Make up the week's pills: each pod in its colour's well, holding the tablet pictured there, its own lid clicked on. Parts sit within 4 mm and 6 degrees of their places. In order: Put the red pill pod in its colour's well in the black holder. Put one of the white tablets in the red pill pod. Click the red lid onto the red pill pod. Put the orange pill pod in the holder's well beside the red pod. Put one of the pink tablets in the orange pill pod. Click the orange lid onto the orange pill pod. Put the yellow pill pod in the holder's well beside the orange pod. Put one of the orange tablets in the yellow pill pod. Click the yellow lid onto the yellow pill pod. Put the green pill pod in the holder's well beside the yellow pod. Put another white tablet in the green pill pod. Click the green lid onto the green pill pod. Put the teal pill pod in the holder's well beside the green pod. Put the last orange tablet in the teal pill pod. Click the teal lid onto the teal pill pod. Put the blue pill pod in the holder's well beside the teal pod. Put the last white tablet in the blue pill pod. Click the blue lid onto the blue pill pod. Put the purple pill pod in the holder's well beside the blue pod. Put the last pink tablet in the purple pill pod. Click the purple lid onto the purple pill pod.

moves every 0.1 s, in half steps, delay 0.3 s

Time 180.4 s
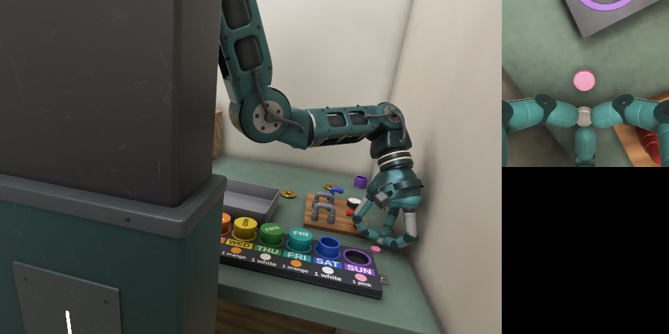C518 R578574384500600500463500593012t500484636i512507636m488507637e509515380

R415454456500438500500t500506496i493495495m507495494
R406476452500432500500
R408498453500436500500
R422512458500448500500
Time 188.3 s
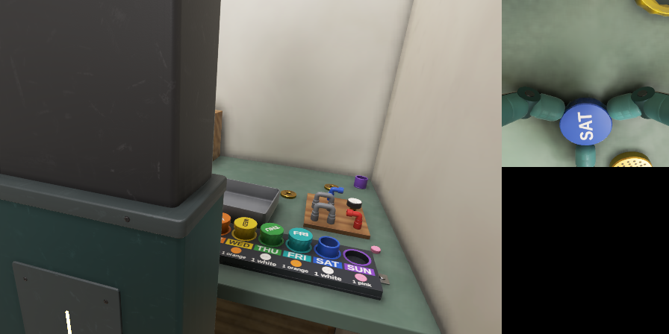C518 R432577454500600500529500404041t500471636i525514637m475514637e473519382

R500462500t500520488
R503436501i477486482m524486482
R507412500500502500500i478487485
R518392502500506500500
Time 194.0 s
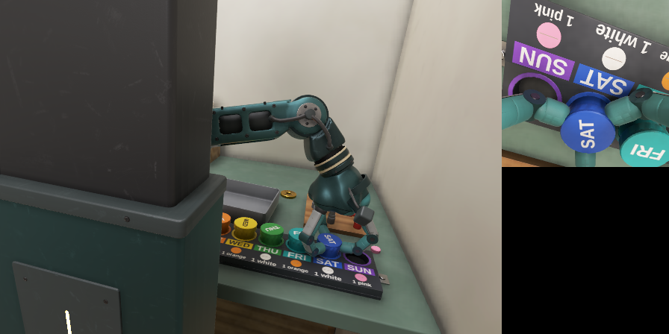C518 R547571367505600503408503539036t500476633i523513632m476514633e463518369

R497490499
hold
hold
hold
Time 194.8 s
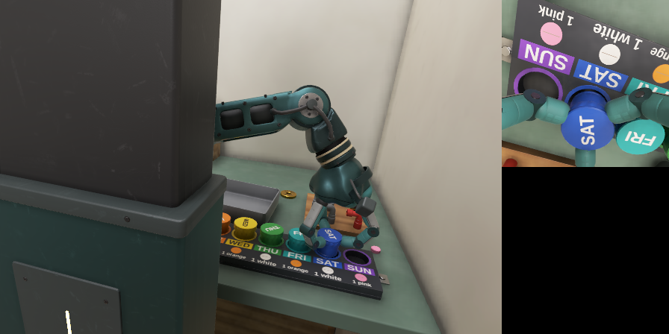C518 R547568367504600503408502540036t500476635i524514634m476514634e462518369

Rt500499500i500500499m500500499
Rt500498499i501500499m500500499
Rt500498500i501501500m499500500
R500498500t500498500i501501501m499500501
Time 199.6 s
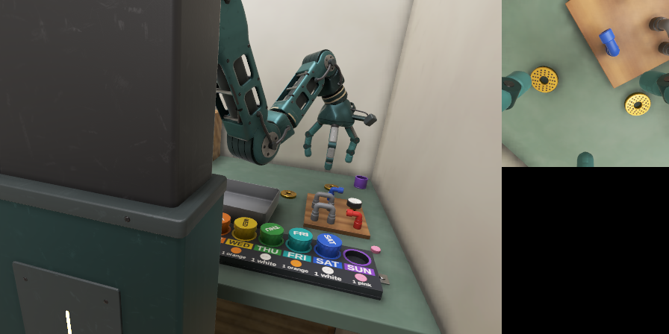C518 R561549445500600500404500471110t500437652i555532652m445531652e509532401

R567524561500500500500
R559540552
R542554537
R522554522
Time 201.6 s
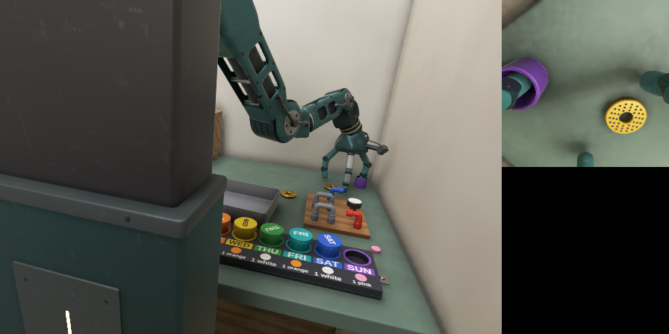C518 R581571463500600500404499472110t500437652i555532652m445531652e519522411

R474500498
R474500498
R476500497
R478500496
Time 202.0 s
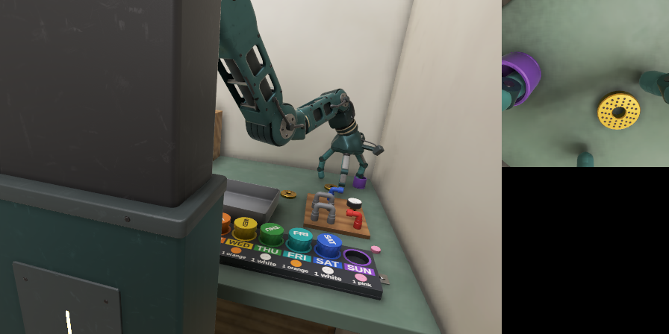C518 R577572463500600500404500472110t500437652i555532652m445531652e517523410

R482498498
R490490499
R496480501
R500470500
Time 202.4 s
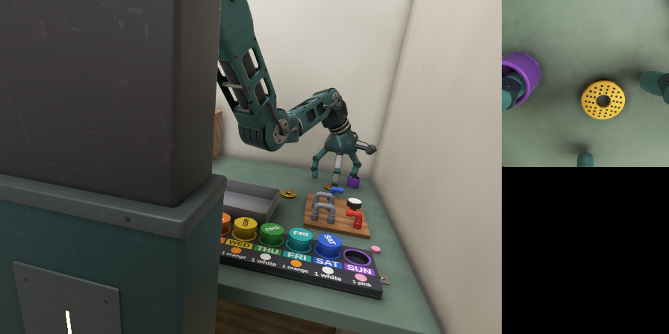C518 R572571462500600500404500472110t500437652i555532652m445531652e514526408

R500468500
R506470501500502500500
R515476504499506498500t500504500i497499500m503499500
R540484509501518494500t500510500i493496500m507496500
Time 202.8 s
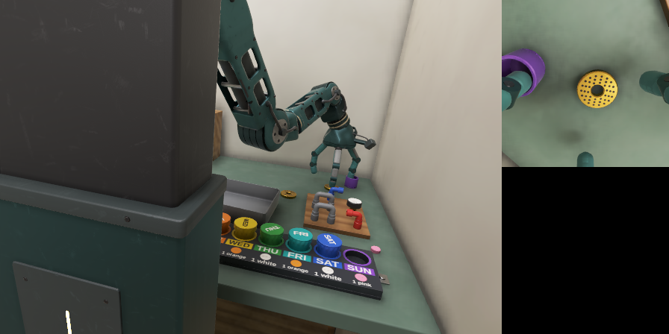C518 R571567462500600500404500472110t500437652i555532652m445531652e513526408

R562494517502528492500t500513500i489494500m511494500
R569508517502530489500t500509500i489494500m511494500
R562518517503526491500t500505500i489494500m511494500
R538524511503516493500t500503500i490494495m510494494
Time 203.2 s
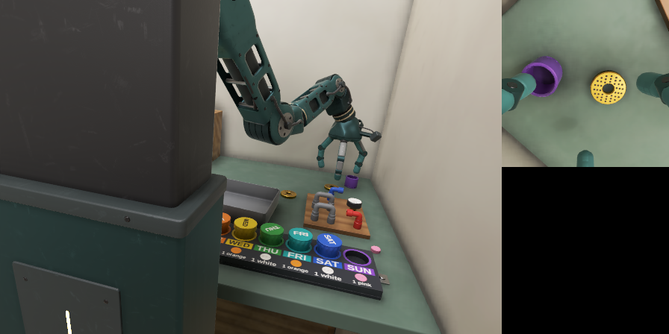C518 R577562464502600500402502481099t500443652i551529652m449529652e516523411

R515522504t500505500i490494491m510494490
R503514501501502497500t500510494i490494486m511494485
Rt500512489i496498493m504498493
Rt500511487i496498493m504498494
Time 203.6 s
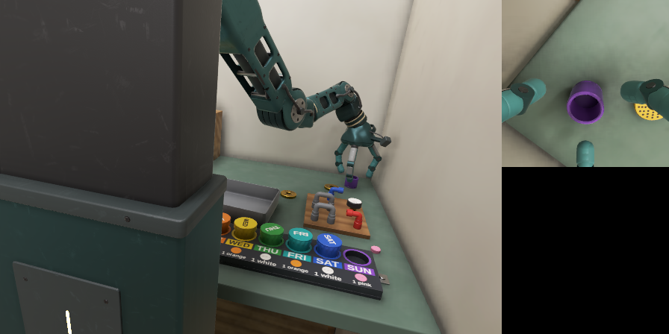C518 R588566467508600501400508496073t500451652i537521650m463521649e522516416

Rt500510492i497498498m503498498
Rt500511499i487493493m513493493
Rt500499501i499499499m501499499
Rt500498497i501501499m498501500
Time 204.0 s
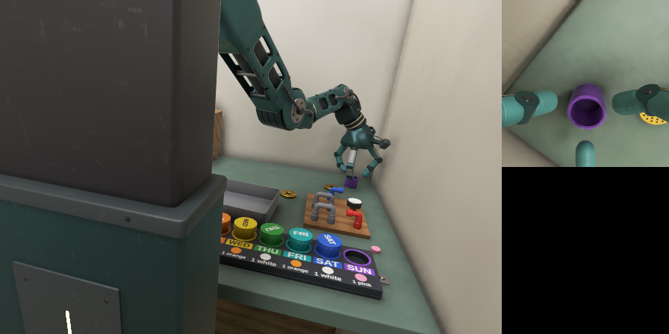C518 R588567467508600501400508497051t500465641i529517639m471517638e522516416

R499502498t500498496i504502501m496503502
R500510500t500500498i502501501m497502501
R500518500t500500499i501501500
R500522500
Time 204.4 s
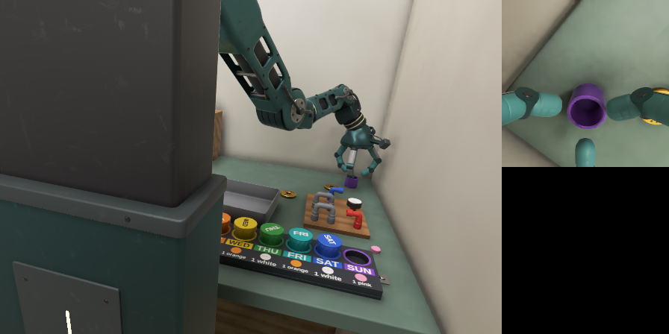C518 R588567467508600501400508497044t500468638i526515636m475515636e522516416

R500522500t500502499i497498500m503498500
R500516500t500504500i496498500m504497500
R500510500i496498500
Rt500505500i496497500m504497500
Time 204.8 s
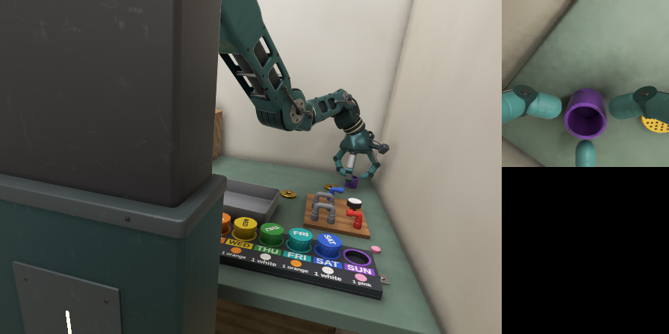C518 R588571467508600501400508497046t500468637i527516636m473516637e522516416

R500500500t500505500i496498500m504497500
R500496500i496498500m504497500
R500492500t500502498i495497497m505497497
R497480499t500507495i488493492m512493492
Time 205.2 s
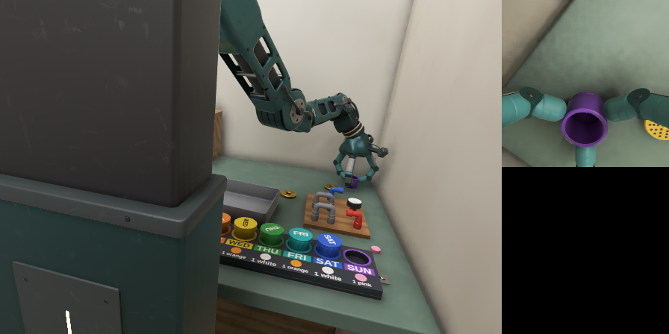C518 R588573467508600501400508497036t500473637i522513637m478513637e522516416

R494466494t500512491i482490486m518490486
R482454476498500501500t500513492m518490487
R469450453t500512493
R452452428i483490488
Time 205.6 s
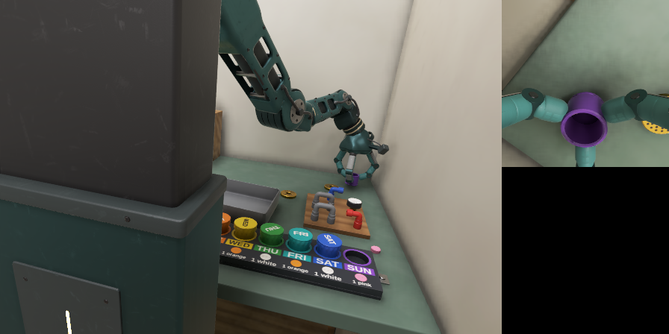C518 R588570467508600501400509497033t500475636i521512636m479512636e522516416

R443456408
R439464394498500501500
R440474388497502502500
R445484385497506502500
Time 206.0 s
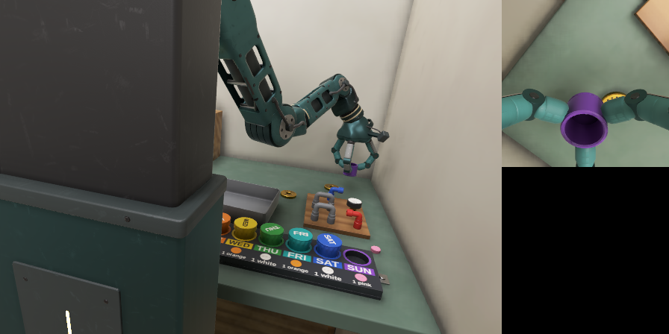C518 R580560455509600501400509497032t500475635i521512636m479512636e517524410

R451488379497510502500
R457494377497514502500
R463498376498516501500
R468502372498520501500
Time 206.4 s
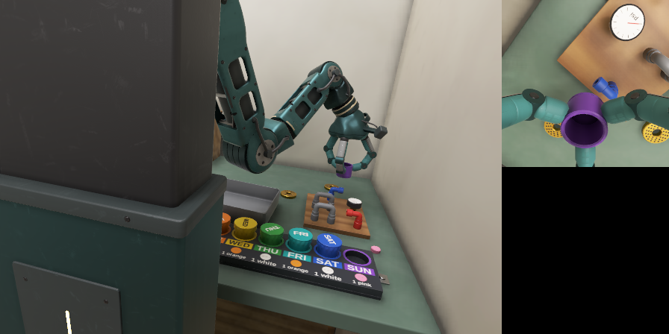C518 R568554431509600500400509500032t500475635i521512636m479512636e507534395

R474504371498526501500
R482508372498530501500
R488516374500532500500
R494524379500534500500
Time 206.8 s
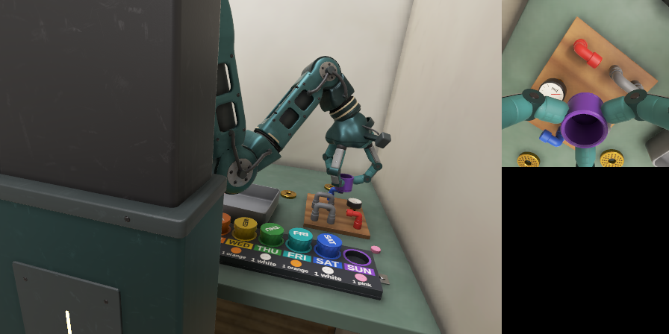C518 R561554404508600499401508513032t500475635i521512636m479512636e497540381

R498530389500532500500
R501536408500526500500
R503540433497520499500
R503538462497512499500
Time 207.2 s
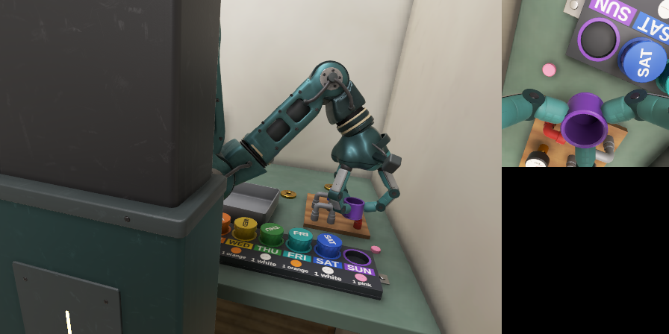C518 R558557377507600498407507536032t500475635i521512636m479512636e489542372

R503530483499506498500
R501516494
hold
hold
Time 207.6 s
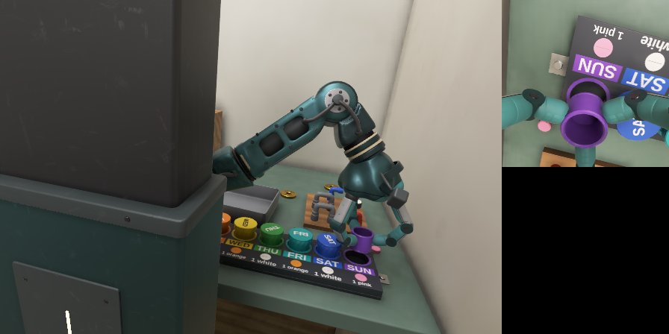C518 R559565365507600497412508547032t500475635i521512636m479512636e483543370

hold
R498504501
R497512502
R497518502
R498522501
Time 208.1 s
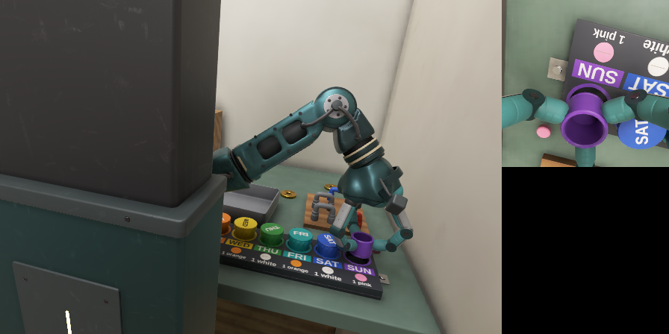C518 R559567365508600497412508548032t500475635i521512636m479512636e482543370

R498520501t500511494m518490487
R500514500t500508496i486492491m514492491
R500508500t500503499i495497498m505497498
Rt500499500i501500500m500500501
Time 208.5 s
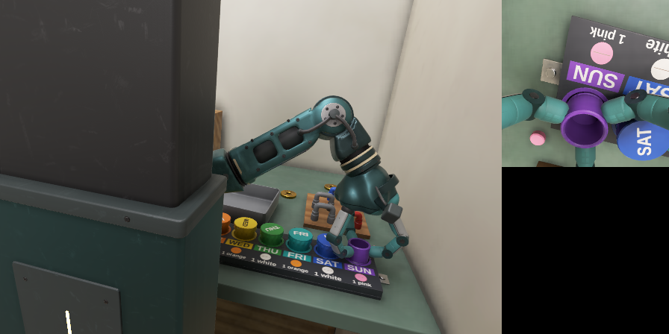C518 R558571365508600497412508548032t500475635i521512636m479512636e479543370

Rt500499500m499501500
Rt500498500i502501500m498501500
Rt500498499i502501499m498501499
Rt500497500i503502500m497502500
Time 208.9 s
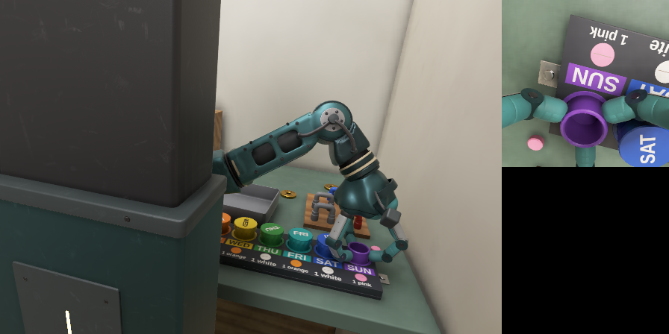C518 R559572365508600497412508548035t500473636i522512636m478513637e478543370

Rt500498500
hold
Ri502501500
hold
Ri501501500
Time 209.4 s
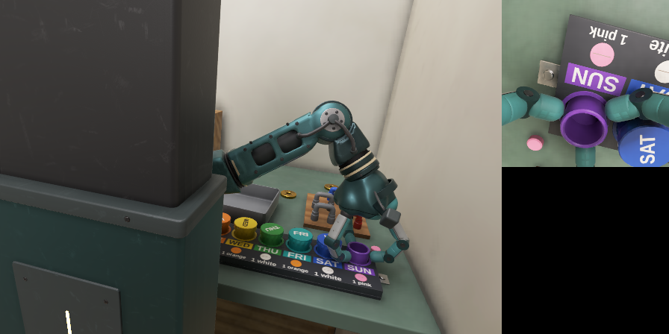C518 R558572365508600497412508548042t500470636i525514636m475514636e478543370

Rt500500501
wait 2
R500486500
R504470502501504502500t500503500i498499501m502499500
R520456516502518503500t500506500i496498501m504498500
R537450531503534505500
R553472544504550507500t500504500i495497500m504498500
